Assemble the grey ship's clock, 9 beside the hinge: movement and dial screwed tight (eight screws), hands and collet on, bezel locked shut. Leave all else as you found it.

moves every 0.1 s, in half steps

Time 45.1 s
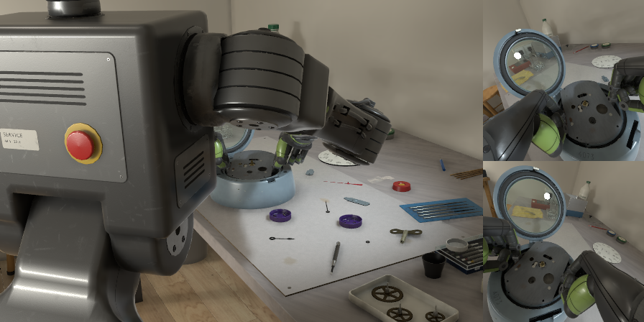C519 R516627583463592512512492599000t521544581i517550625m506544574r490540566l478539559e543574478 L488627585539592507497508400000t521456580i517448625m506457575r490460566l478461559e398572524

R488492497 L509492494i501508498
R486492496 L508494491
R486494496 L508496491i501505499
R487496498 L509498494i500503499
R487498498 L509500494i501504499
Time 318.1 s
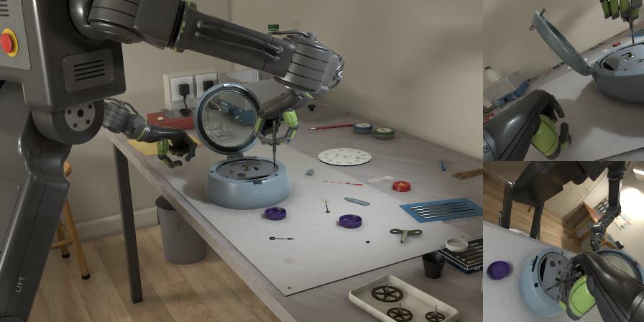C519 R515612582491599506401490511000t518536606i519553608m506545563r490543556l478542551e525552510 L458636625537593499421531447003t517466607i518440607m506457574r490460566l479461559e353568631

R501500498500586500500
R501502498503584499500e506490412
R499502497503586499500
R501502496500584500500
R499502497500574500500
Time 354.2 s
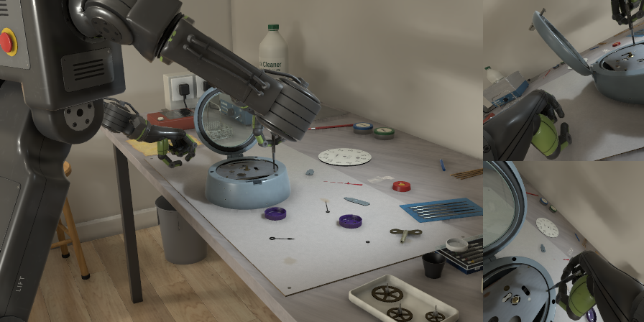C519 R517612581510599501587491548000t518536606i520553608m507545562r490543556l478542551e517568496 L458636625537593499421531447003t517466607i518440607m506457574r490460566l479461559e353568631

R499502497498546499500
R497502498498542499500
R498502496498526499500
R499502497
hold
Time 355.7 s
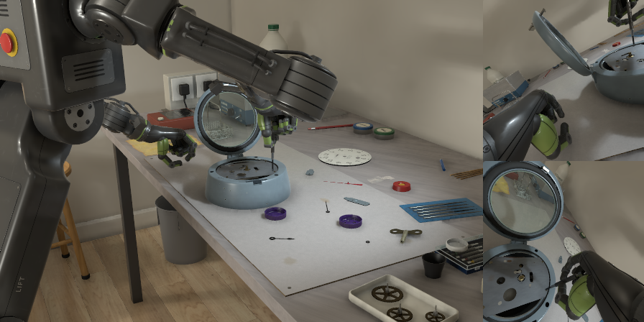C519 R516611582508599506538491592000t519536606i522553608m507545562r490543556l478542551e523557484 L458636624537593499421531447003t517466607i518440607m506457574r490460566l479461559e353568631

R500492500502482501500t501512493i500488492
R498494499500496500500t501511494i500490493
Rt501507497i500493496
Rt501505498i500495497
Ri501495497
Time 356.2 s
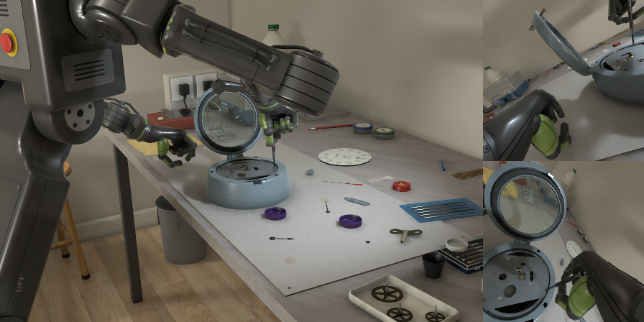C519 R516611582508599506534491593000t519536606i519553608m507545562r490543556l478542551e523555482 L458636625537593499421531447003t517466607i518440607m506457574r490460566l479461559e353568631

Rt501506497
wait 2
R497500501
R497504501
R497504501498500499500
R498504499498504499500
R498502499500526500500
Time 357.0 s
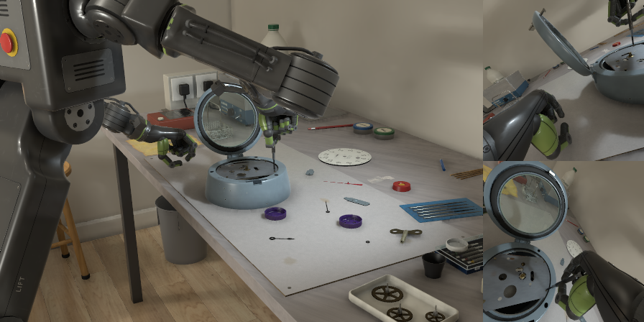C519 R516612582508599506536492593000t519536606i519553608m507545562r490543556l478542551e523556483 L458636625537593499421531447003t517466607i518440607m506457574r490460566l479461559e353568631

R498500496500550500500
R498500496500562500500t500507497i501493497
R499500497498566499500t501508496i502492496
R497500498498566499500t501509496i502491495e480542559
R497500498498564499500t501511495i502490494
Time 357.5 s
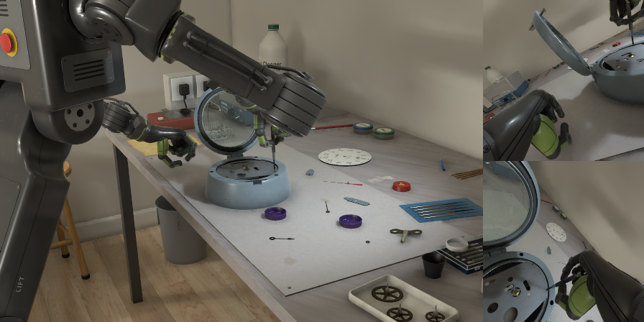C519 R516612582509600501578492561000t519536606i522553608m507545562r490543556l478542551e519566493 L458636625537593499421531447003t517466607i518440607m506457574r490460566l479461559e353568631

R499500497498564499500t501512494i500489493
R498500496498560499500i501488492
R498500496498538499500t502512493
hold
hold
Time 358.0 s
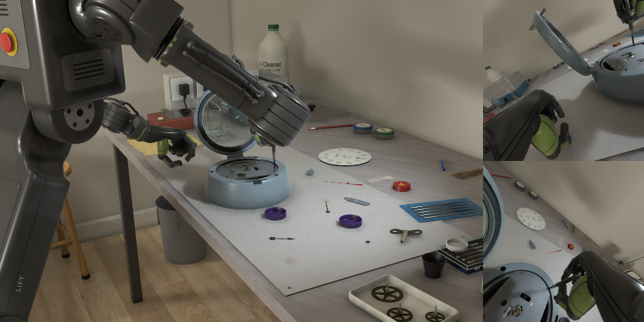C519 R516612581509600497596492526000t518536606i519553608m507545562r490543556l478542551e514573504 L458636625537593499421531447003t517466607i518440607m506457574r490460566l479461559e353568631

hold
R498496499
R498492499500494500500
R500492500500458500500t501511495i502490494
R502496501500416500500t501507497i502494496e539448423
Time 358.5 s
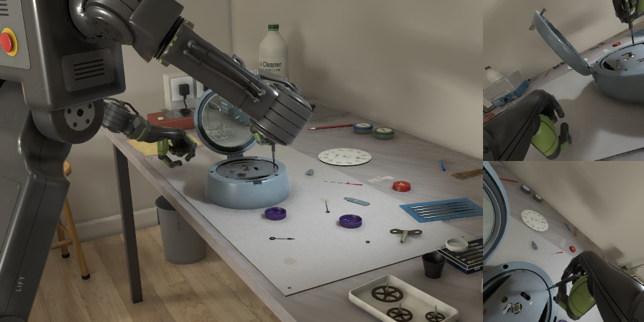C519 R516611582510600497592492538000t518536606i519553608m507545562r490543555l478542551e515571501 L458636625537593499421531447003t517466607i518440607m506457574r490460566l479461559e353568631

R501498498502398501500t500506497i501494496
R499496497502394501500t501507496i501493495
R497496498502400501500t501509496i501491495
R497496501502408501500t501510495i501490494e525428459
R498496503503418502500t501511494i499489493
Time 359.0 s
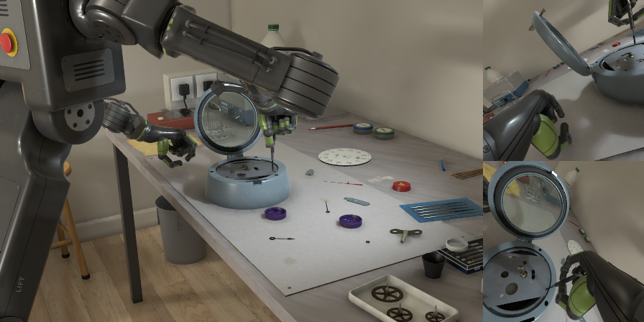C519 R516612582508600505525493597000t518536606i523553608m507545562r490543556l478542551e524553482 L458636624537593499421531447003t517466607i518440607m506457574r490460566l479461559e353568631

R501494503503430502500t502513493i499488492
R500496500502440501500
R500496500502442501500i501488492
R500496500502442501500
R497496501500440500500
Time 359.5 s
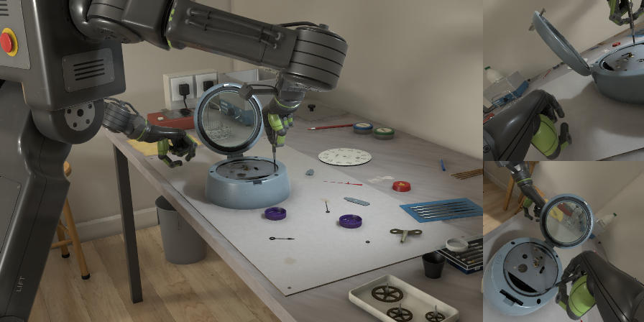C519 R516611582503600509467492594000t518536606i519553608m507545562r490543556l478542551e527545484 L458636624537593499421531447003t517466607i518440607m506457574r490460566l479461559e353568631

R496496499500438500500
R494496501502430501500e502514547
R496498499502414501500
R496496499500402500500
R494496501500396500500e494508607
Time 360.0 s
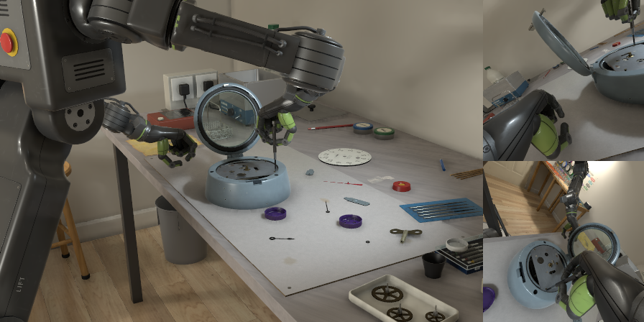C519 R515611582496600509413492548000t518536606i519553608m507545562r490543555l478542551e527549498 L458636624537593499421531447003t517466607i518440607m506457574r490460566l479461559e353568631

R496496499500394500500
R497496498500394500500
R495496497498414499500
R497494498498454499500
Rt502511494i502490493
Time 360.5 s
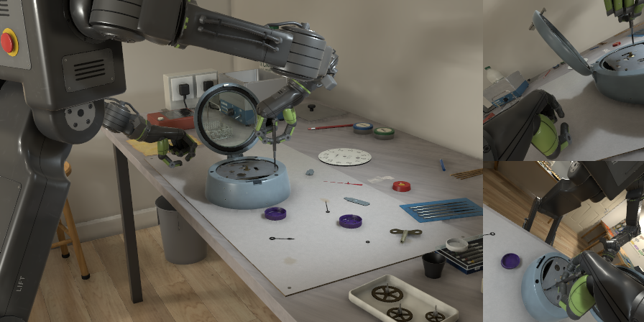C519 R514611583490599503404491472000t518536606i519553608m507545562r490543556l478542551e523549522 L458636625537593499421531447003t517466607i518440607m506457574r490460566l479461559e353568631

Rt501507496i501493496
Rt501506497i501495497
hold
R498498499
hold
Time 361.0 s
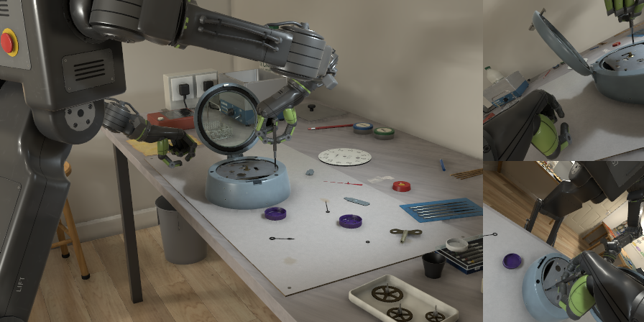C519 R515611582490600503404492472000t518536606i519553608m507545562r490543555l478542551e523549522 L458636625537593499421531447003t517466607i518440607m506457574r490460566l479461559e353568631

hold
R498502499
R497506498499500502500
R497506498
R498504499499504502500
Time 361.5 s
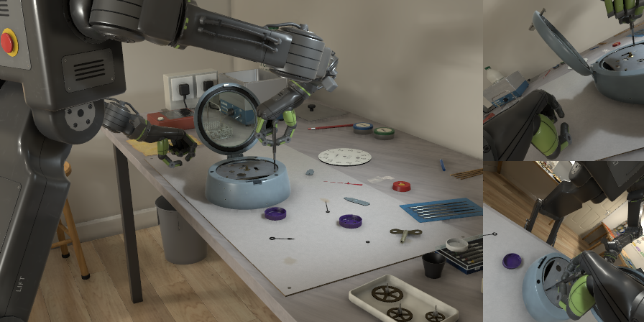C519 R514612582490599502404491472000t518536606i519553608m507545562r490543555l478542551e523550523 L458636625537593499421531447003t517466607i518440607m506457574r490460566l479461559e353568631

R498502499500522500500
R498502499500542500500e512500460
R499500497500552500500t501507497i501493496
R501500498500554500500t501508496m500500501
R501500498502554501500t502509495i502491495
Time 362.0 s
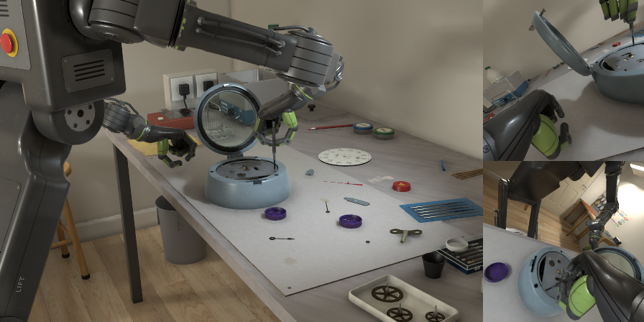C519 R515612583491599506401491512000t518536606i519553608m507545562r490543555l478542551e526550512 L458636624537593499421531447003t517466607i518440607m506457574r490460566l479461559e353568631

R499500497502554501500t502511495i502490494
R499500497500554500500t502512494i502489493
R499500497501550498500i501488492e506494451
R498500499501530498500
R498500499500510500500
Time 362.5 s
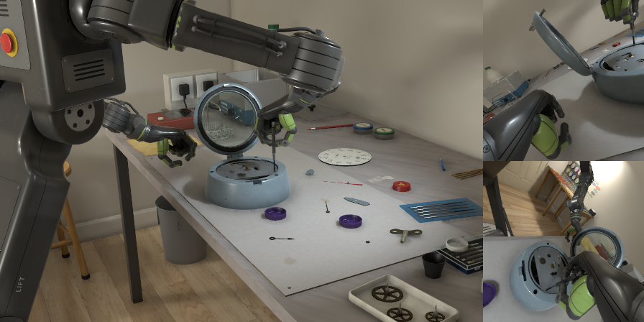C519 R515612583495599509413491549000t518536606i520553608m507545563r490543555l478542551e527549499 L458636624537593499421531447003t517466607i518440607m506457574r490460566l479461559e353568631

Rt501510495i501490494
Rt502512494i502489493
R499500497500504500500i502488492
R499500497500522500500t502512493
R499500497500542500500i503488493
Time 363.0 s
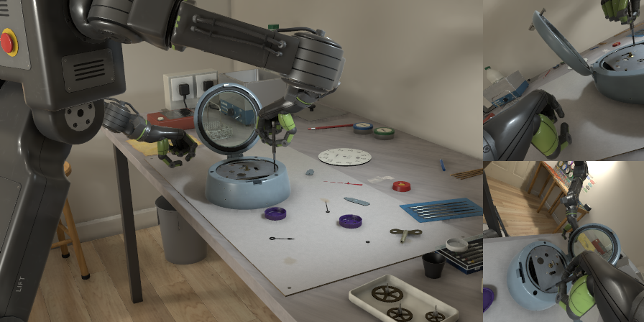C519 R515612583495599510420491559000t518536606i519553608m507545563r490543555l478542551e527549496 L458636625537593499421531447003t517466607i518440607m506457574r490460566l479461559e353568631

R499500497501550498500
R499500497501552498500
R499500497500554500500e502480465
R499502497500554500500
R499500497500552500500
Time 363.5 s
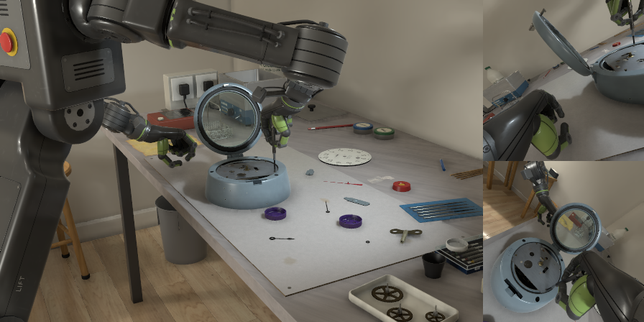C519 R516612582501599511458491590000t518536606i519553608m507545563r490543555l478542551e527545486 L458636625537593499421531447003t517466607i518440607m506457574r490460566l479461559e353568631

R498500499500548500500
R497500501501530498500
hold
R498500499500502500500
hold
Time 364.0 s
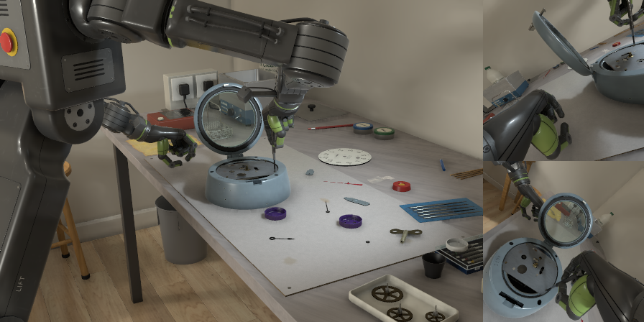C519 R516612583503599511475490596000t518536606i519553608m507545563r490543555l478542551e527544483 L458636625537593499421531447003t517466607i518440607m506457574r490460566l479461559e353568631

R498500499500504500500
R497500498500522500500
R497502498500540500500
R497502498500550500500
R499502497498554499500
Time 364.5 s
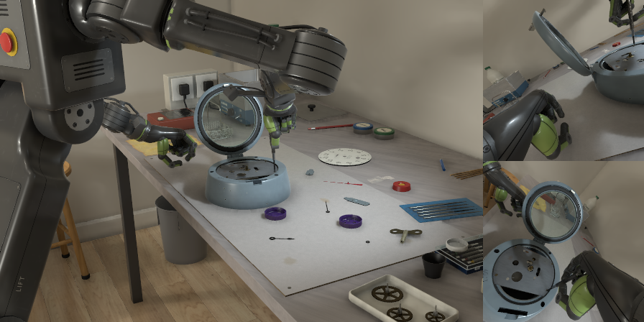C519 R516612582506599509505490599000t518536606i519553608m507545563r490543555l478542551e526546481 L458636624537593499421531447003t517466607i518440607m506457574r490460566l479461559e353568631

R501500498498554499500
R500500500500550500500
R500500500501532498500
hold
R499500497500504500500
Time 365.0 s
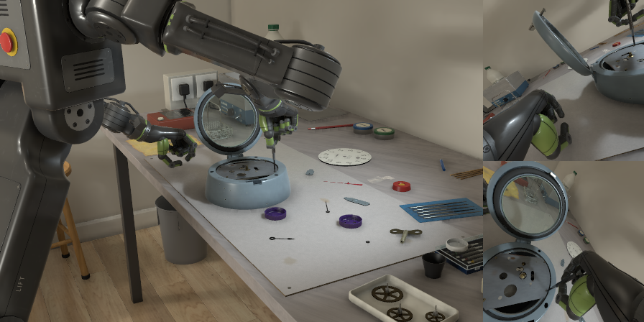C519 R516612582508599508533490594000t518536606i519553608m507545563r490543555l478542551e524552483 L458636625537593499421531447003t517466607i518440607m506457574r490460566l479461559e353568631

hold
hold
R498502499
R498504499498502499500
R498504499498516499500
R498504499500532500500e497518519
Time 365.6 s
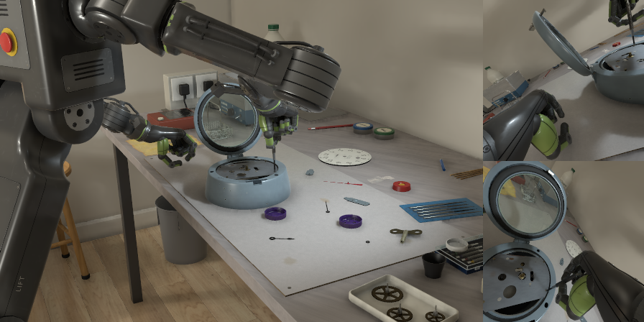C519 R516612582509599507538490592000t518536606i519553608m507545563r490543555l478542551e524554483 L458636625537593499421531447003t517466607i518440607m506457574r490460566l479461559e353568631

R498504499500538500500
R499504497498540499500
R498504496498542499500
R498504496498538499500
R499504497498524499500
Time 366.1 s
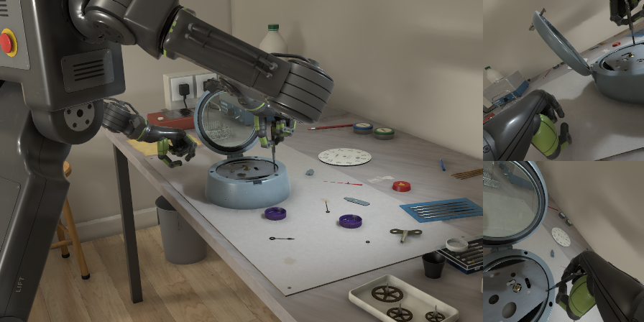C519 R516612582511599504568490573000t518536606i519553608m507545563r490543555l478542551e522560490 L458636625537593499421531447003t517466607i518440607m506457574r490460566l479461559e353568631

hold
Rt501512494i503488492
hold
R499504497500504500500
R498504499499516502500
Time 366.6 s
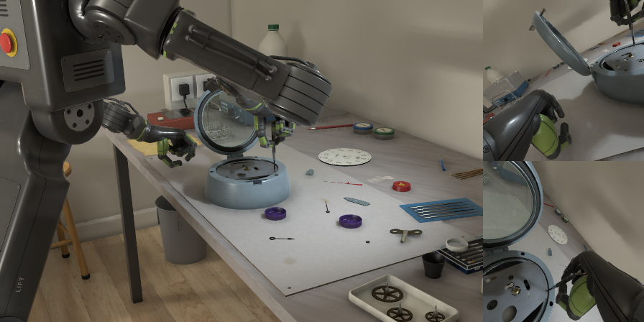C519 R517612582511599504572489569000t518536606i519553608m507545563r490543555l478542551e522561491 L458636625537593499421531447003t517466607i518440607m506457574r490460566l479461559e353568631

R497506498499530502500
R497506498498538499500
R498506496498542499500
R499506497498542499500e485522540
R499504494497538501500
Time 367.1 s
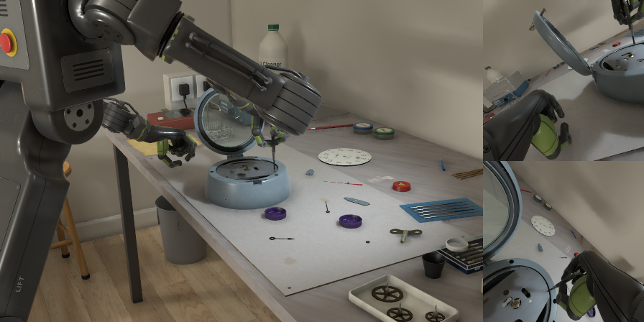C519 R516612582511599500590490542000t517536606i519554608m507545563r490543555l478542551e518567500 L458636625537593499421531447003t517466607i518440607m506457574r490460566l479461559e353568631

R501504496497524501500
hold
hold
R498498496
R499492497500494500500
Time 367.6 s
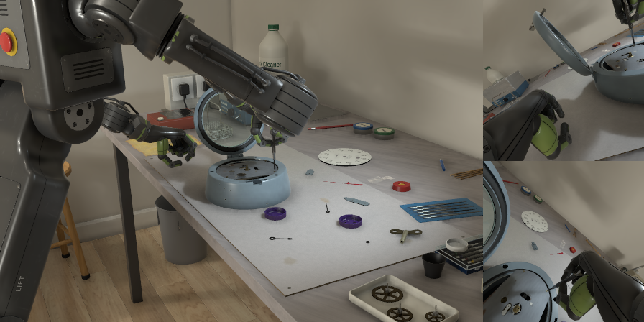C519 R516612581511599498594490532000t517536606i519553608m507545563r490543555l478542551e517569503 L458636625537593499421531447003t517466607i518440607m506457574r490460566l479461559e353568631

R500490500500458500500
R500492500500418500500t501508496i502491494m500500499
R499496497500400500500t501507497i502492495e534432412
R499498497502396501500t501508496i502491494
R498496499502404501500t501510495i501490493
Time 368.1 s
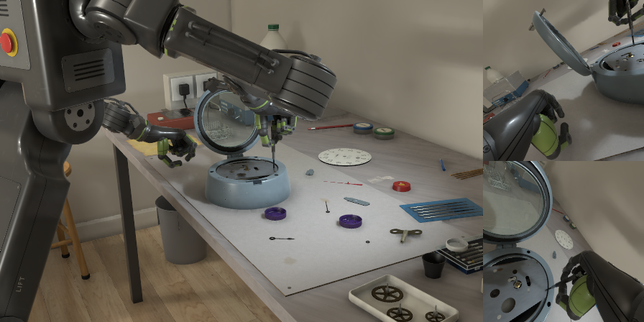C519 R516612582510599505552491585000t518536606i521553608m507545562r490543555l478542551e524556486 L458636624537593499421531447003t517466607i518440607m506457574r490460566l479461559e353568631

R497496501502414501500i501489493e517440468
R499496502502424501500t502512494i501488492
R502494501502436501500i501488492
R500494500502444501500
R498496499502446501500
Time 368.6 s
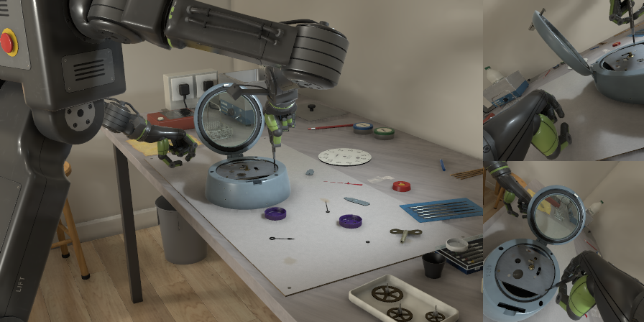C519 R516611582504599510487491599000t517536606i519553608m507545562r490543555l478542551e527543482 L458636625537593499421531447003t517466607i518440607m506457574r490460566l479461559e353568631

R500496500500446500500
R499496502500446500500
R494498501502444501500t502510495i502490494e498524525
R494498501502444501500t502512493i502488492
R493496500502462501500
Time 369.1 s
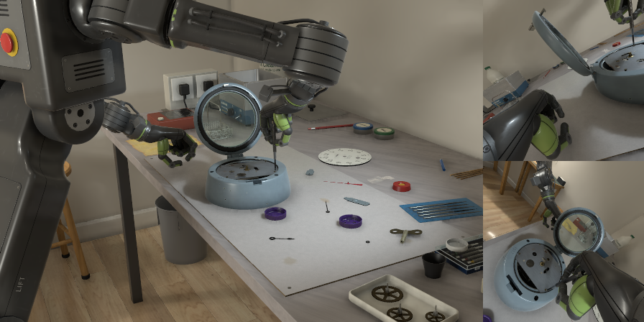C519 R516611583499599511441491580000t517536606i519553608m507545562r490543555l478542551e528545488 L458636625537593499421531447003t517466607i518440607m506457574r490460566l479461559e353568631

R496492499500484500500t502509495i502491494
Rt501505497i500494496
hold
Ri501495497
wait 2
R497500501
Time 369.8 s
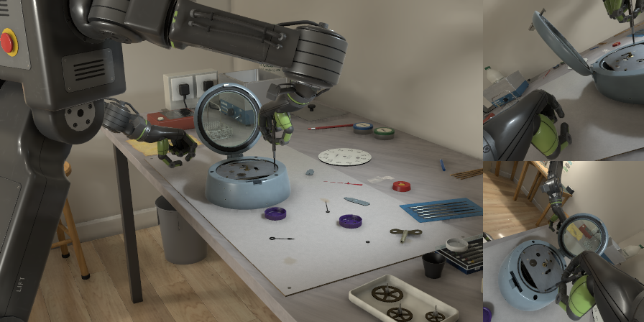C519 R515611583498599510435491576000t518535606i519553608m507545562r490543555l478542551e528545489 L458636625537593499421531447003t517466607i518440607m506457574r490460566l479461559e353568631

R497502501
R498502499
R498500499
hold
hold
R498500499
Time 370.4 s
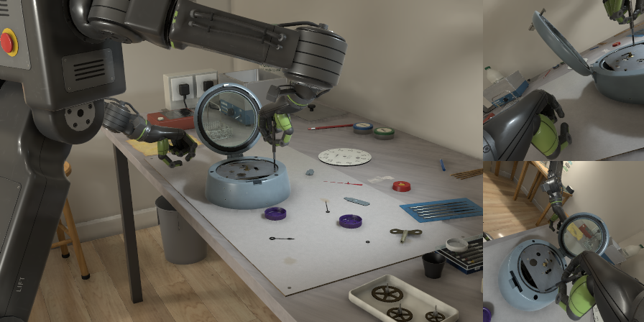C519 R515612583498599511435491576000t518535606i519553608m507545562r490543555l478542551e528546490 L458636625537593499421531447003t517466607i518440607m506457574r490460566l479461559e353568631

R497502498
hold
hold
hold
hold
R497498501
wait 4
R498500499
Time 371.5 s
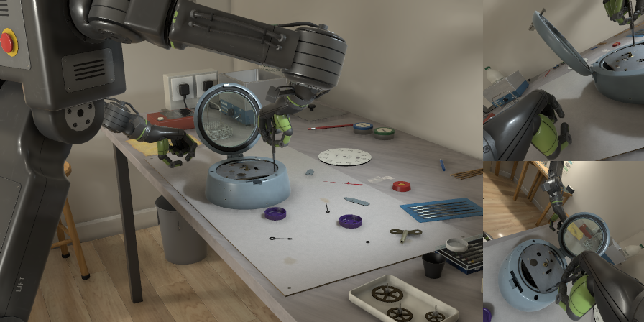C519 R515612583498599510435491576000t518535606i519553608m507545562r490543555l478542551e528546490 L458636625537593499421531447003t517466607i518440607m506457574r490460566l479461559e353568631

R498502499
R497504498
Rt501507497i501494496m500500501
Rt501506498i501494497
R498502499t501508497i502493496
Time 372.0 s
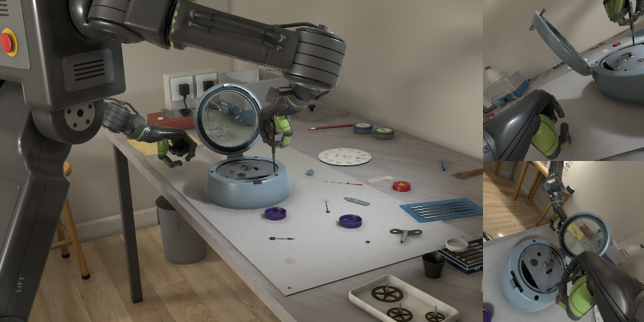C519 R515612583498599511435491576000t518535606i519553608m507545563r490543555l478542551e528546490 L458636625537593499421531447003t517466607i518440607m506457574r490460566l479461559e353568631

Rt501509496i502492495
R498502499500502500500t501511495i501490494
R498500499500516500500t501512494i500489493
R497500498500532500500i499488493
R498502496500540500500t502512494
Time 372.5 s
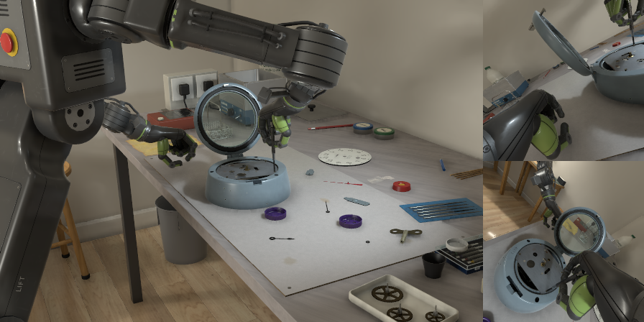C519 R515613583499599511448491585000t517536606i519553608m507545563r490543555l478542551e528545488 L458636625537593499421531447003t517466607i518440607m506457574r490460566l479461559e353568631

R499502497501540498500
R499502497501540498500
R498502499500538500500
R498502499500524500500
hold
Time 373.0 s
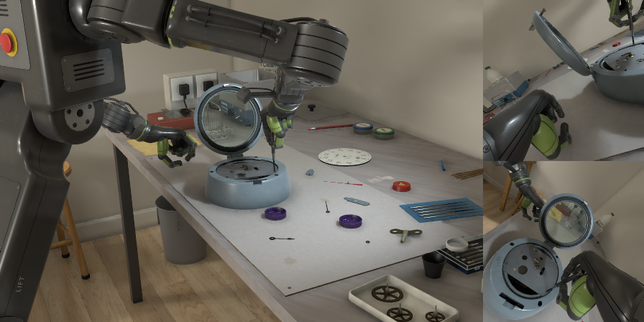C519 R515612583503599511474490596000t517536606i519553608m507545563r490543555l478542551e527543484 L458636625537593499421531447003t517466607i518440607m506457574r490460566l479461559e353568631

hold
hold
hold
R499502497500516500500
R499502497500534500500
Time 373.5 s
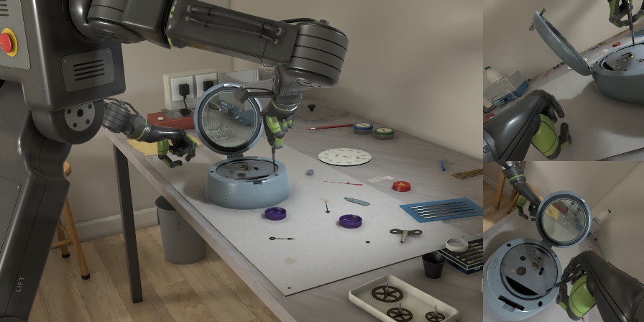C519 R516612583504599511482490598000t517536606i519553608m507545563r490543555l478542551e527544483 L458636625537593499421531447003t517466607i518440607m506457574r490460566l479461559e353568631

R498502496500540500500
R498502499500540500500
R498502499498540499500
R498502499498538499500
R501502498500526500500
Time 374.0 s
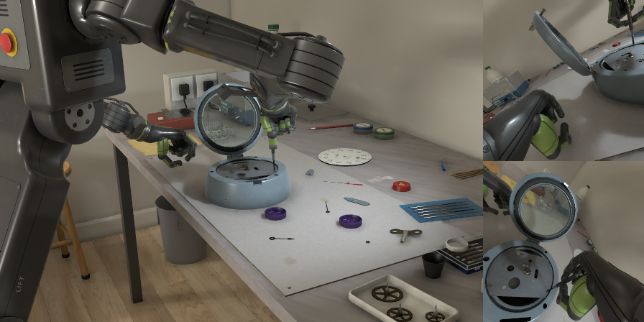C519 R516612583507599509517490598000t516536606i519553608m507545563r490543555l478542551e525549482 L458636625537593499421531447003t517466607i518440607m506457574r490460566l479461559e353568631

hold
hold
hold
R498502499500516500500
R498502499500534500500
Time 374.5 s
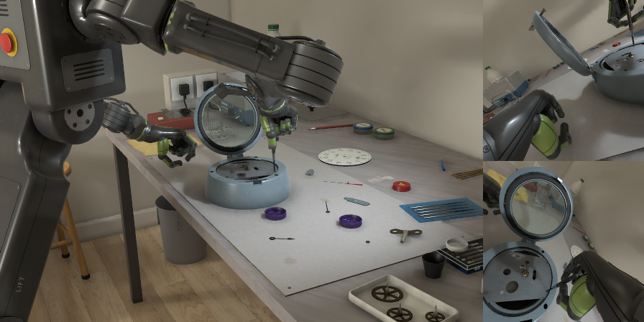C519 R516612583507599508527490596000t516536606i519553608m507545563r490543555l478542551e525551482 L458636625537593499421531447003t517466607i518440607m506457574r490460566l479461559e353568631

R497502498498540499500
R499502497498540499500
R498502499500542500500t505512494
R499502497501538498500
R499502497499524497500
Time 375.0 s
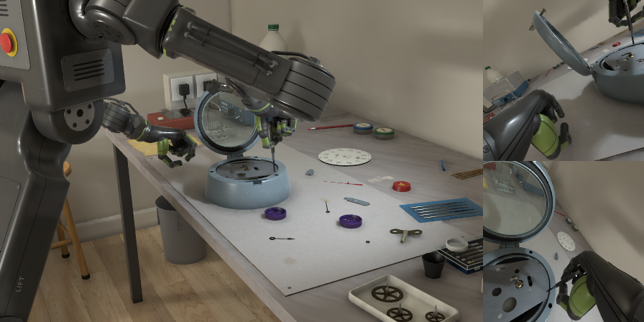C519 R516612582510599505558490581000t517536606i519553608m507545563r490543555l478542551e523558487 L458636625537593499421531447003t517466607i518440607m506457574r490460566l479461559e353568631

hold
R498502499
hold
R498502499500498500500
R498500499500486500500
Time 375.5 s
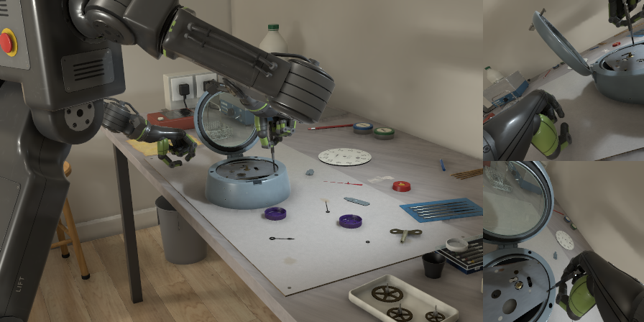C519 R516612583510599505558490581000t518536606i519553608m507545563r490543555l478542551e522559488 L458636625537593499421531447003t517466607i518440607m506457574r490460566l479461559e353568631

R498500499500472500500
R499498497500468500500
R499494497500470500500
R500486500500482500500t502511495i502490493
R499480502t501507497i501494496m500500499
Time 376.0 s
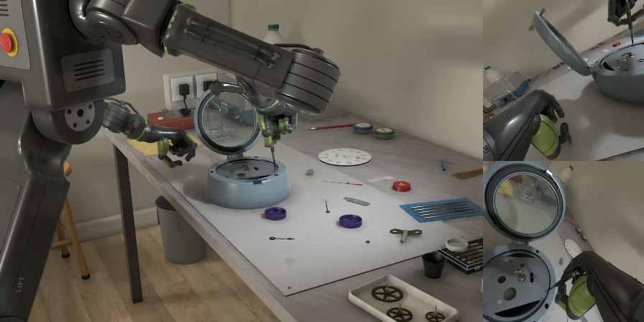C519 R516611583509599506538491592000t519536606i519553608m507545563r490543555l478542551e524554484 L458636625537593499421531447003t517466607i518440607m506457574r490460566l479461559e353568631

R498484499t501505498i501495497
hold
hold
Ri501495496
R498498499501498503500
R507496490503490514500
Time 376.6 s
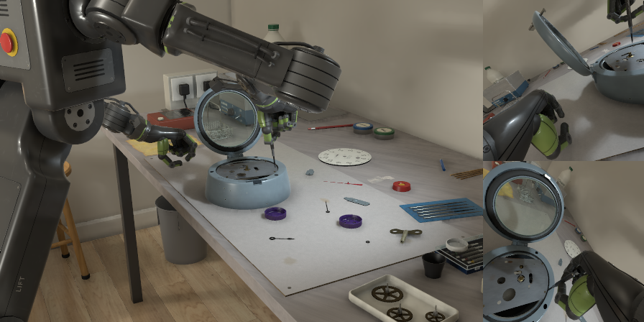C519 R516610582508599507538491592000t519536606i519553608m507545562r490543555l478542551e524553483 L458636625537593499421531447003t517466607i518440607m506457574r490460566l479461559e353568631

R513494480506482523500
R512494467505470518500t500506497m500500501
R506498463503462507500i501495497
R501502474502472501500i501494497
R499506487501484498500i501495497
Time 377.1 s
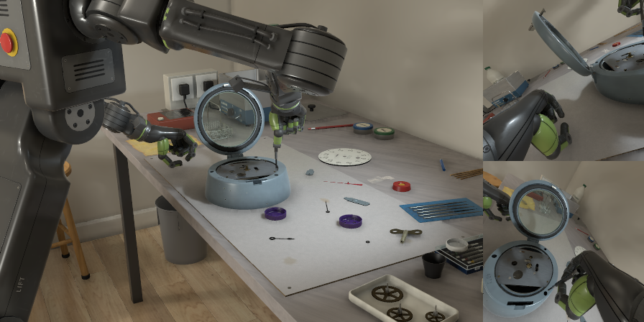C519 R518610575495599510515491599000t519536606i519553608m507545563r490543555l478542551e525544474 L458636624537593499421531447003t517466607i518440607m506457574r490460566l479461559e353568631

R498504496
R498500499
hold
hold
R497502498
R497504498
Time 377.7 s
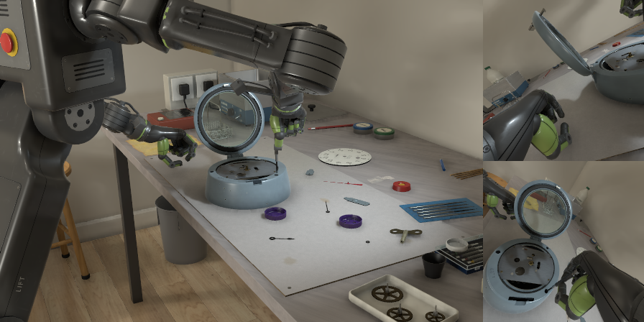C519 R518611575495599509512491599000t519536606i519553608m507545563r490543555l478542551e525544474 L458636625537593499421531447003t517466607i518440607m506457574r490460566l479461559e353568631

R496506499
R496510499
R497516498
R498522499
R498528499
